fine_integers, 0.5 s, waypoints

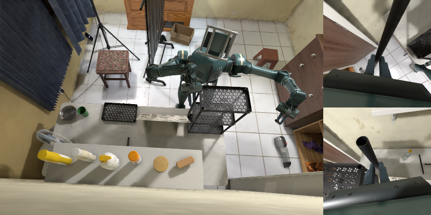R 483 -162 603, 69 18 -71, 26 -97 0, 13. L 506 434 461, 48 -8 -87, -68 -66 -32, 13. Base. Camera 932 -335 1582, -39 -1 -92, -6 100 2
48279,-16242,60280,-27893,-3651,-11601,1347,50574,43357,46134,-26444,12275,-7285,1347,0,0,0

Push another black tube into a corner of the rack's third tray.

48150,-13877,68602,-27886,-3640,-11636,42,49402,32860,56837,-27771,10215,-10847,44,16,-5,3
